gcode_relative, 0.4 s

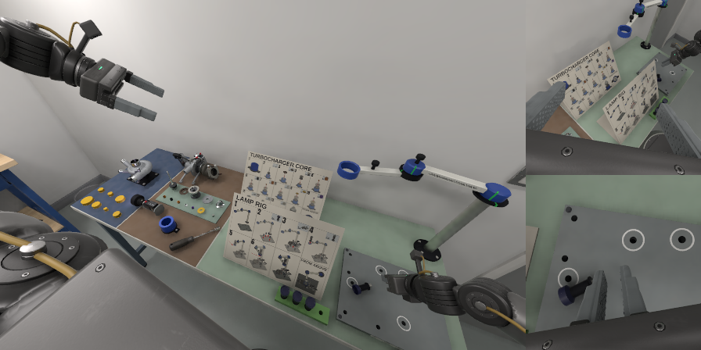R 561 -216 112, 43 23 -87, 49 -87 1, 18. L 401 496 645, 58 -60 -55, -75 -65 -9, 110. Base. Camera 123 41 823, 65 36 -67, 49 -87 0

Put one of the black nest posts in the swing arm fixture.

T1 G91 G1 X-1.3 Y2.3 Z-0.5 A-1.8 B0.2 C2.5 S53.6
